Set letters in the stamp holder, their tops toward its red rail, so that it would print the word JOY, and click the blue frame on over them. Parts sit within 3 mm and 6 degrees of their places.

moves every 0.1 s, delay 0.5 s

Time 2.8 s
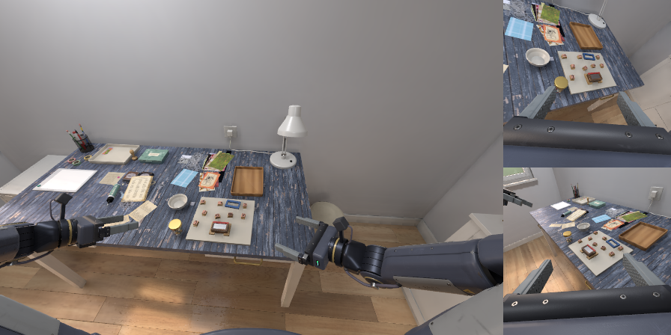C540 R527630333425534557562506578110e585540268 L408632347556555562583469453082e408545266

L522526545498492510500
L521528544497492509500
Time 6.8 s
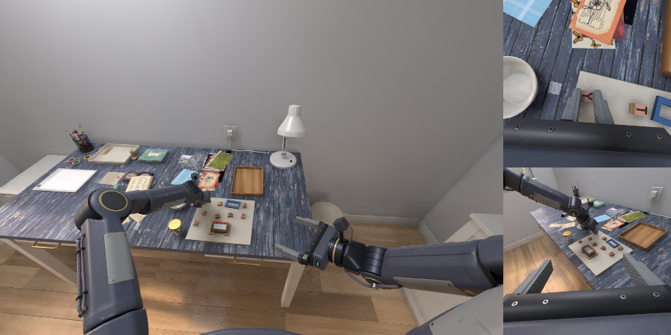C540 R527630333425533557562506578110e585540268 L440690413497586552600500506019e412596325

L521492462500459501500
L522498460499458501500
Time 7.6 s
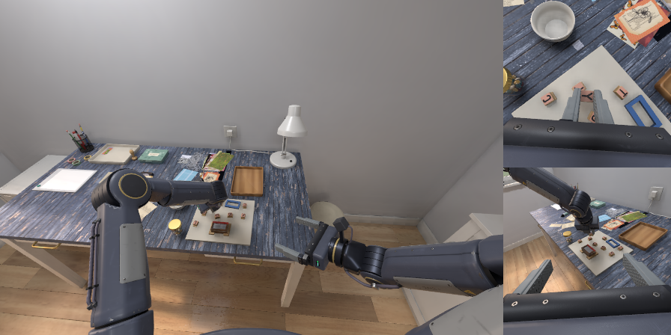C540 R527630333425533557562506578110e585540268 L453680390459585532559499580019e433581327

L502503494
L500502498499499500500
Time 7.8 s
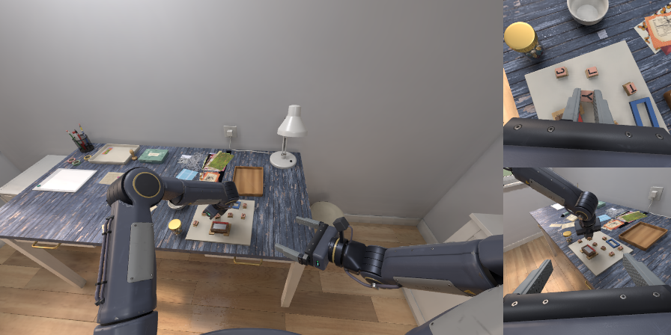C540 R527630333425533557562506578110e585540268 L456680383452585521538499592019e440583329

L500500499
hold
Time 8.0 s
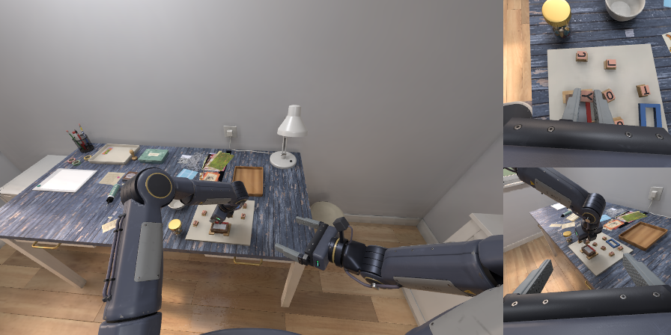C540 R527630333425533557562506578110e585540268 L460681377448585510518500598019e443584330

hold
hold
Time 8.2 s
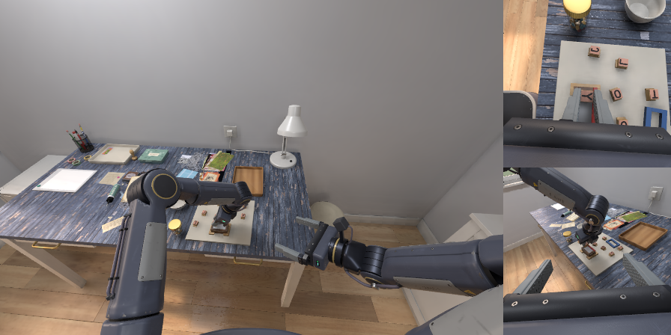C540 R527630333425533557562506578110e585540268 L461682375448585506510500599019e444585331

L500501500
L500503500500499499500
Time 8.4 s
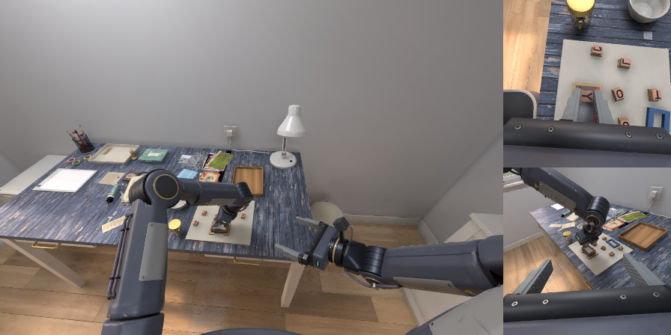C540 R527630333425533557562506578110e585540268 L461682375448585505510500600019e444585331

L499504499
L499504499
L499504499
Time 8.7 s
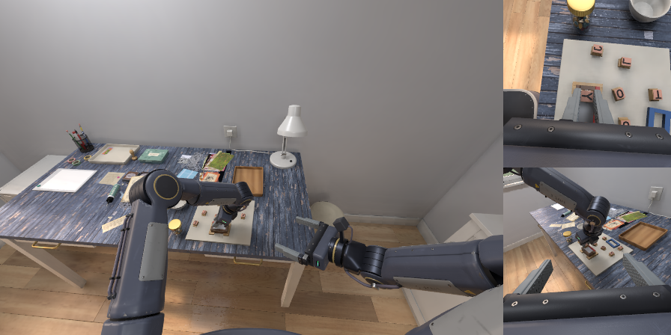C540 R527630333425533557562506578110e585540268 L461682375448585505510500600019e444585331

L499503499
L498502499
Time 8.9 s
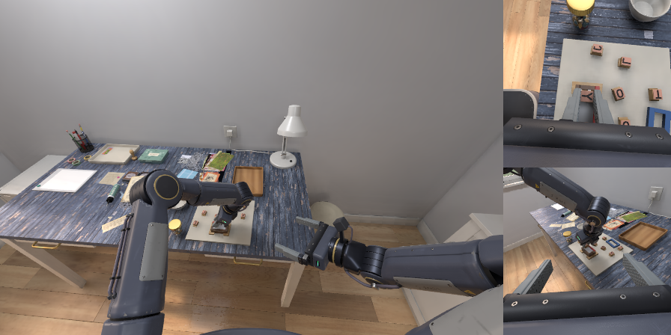C540 R527630333425533557562506578110e585540268 L461683375448585504509500600019e444586331

L498501499
L499501499
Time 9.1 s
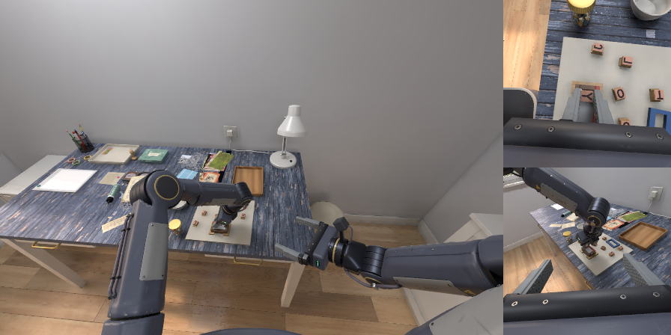C540 R527630333425533557562506578110e585540268 L461684375449586504509500600019e444586331

hold
hold
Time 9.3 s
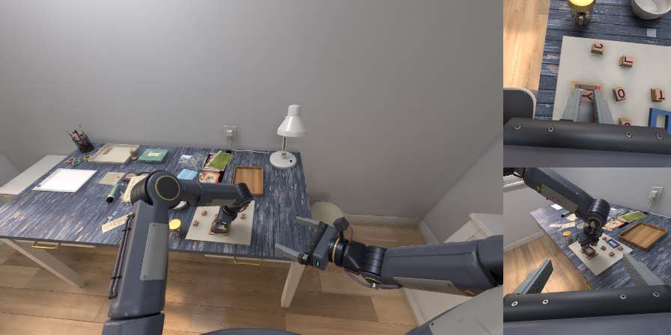C540 R527630333425533557562506578110e585540268 L461685375449586504509500600019e444587331

L500500499500500500512
hold
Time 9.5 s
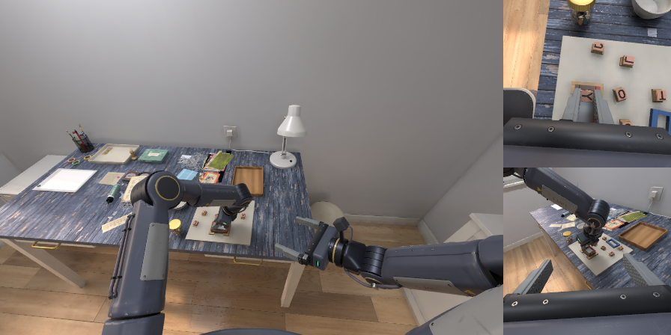C540 R527630333425533557562506578110e585540268 L461685375449586504509500600019e444587331

hold
hold
hold
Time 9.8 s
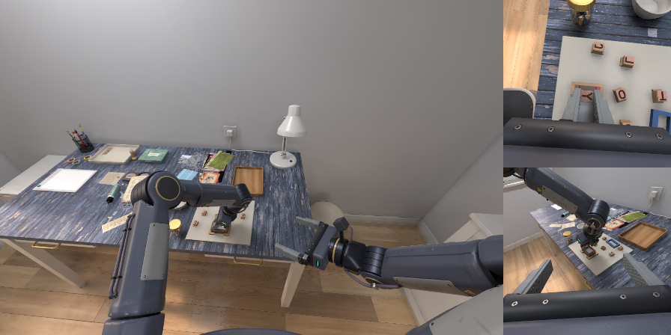C540 R527630333425533557562506578110e585540268 L461685375448585504509500600019e444587331

hold
L499496499e496501500
L499492499
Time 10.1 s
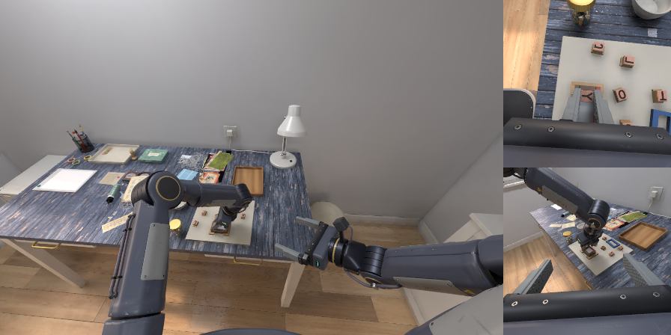C540 R527630333425533557562506578110e585540268 L461685375448585504509500600031e444587331

L499488501500505500500
L500484505500513499500
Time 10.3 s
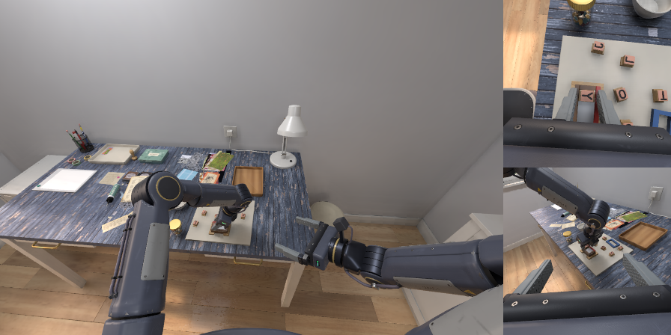C540 R527630333425533557562506578110e585540268 L461685375448585504509500600031e444587331

L500485510500522499500
L499493514500531500500
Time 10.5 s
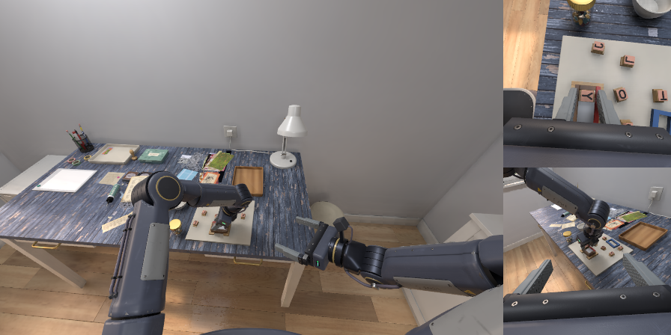C540 R527630333425533557562506578110e585540268 L461685375448585504509500600031e444587331

L500498517500537500500
L500499518500540499500
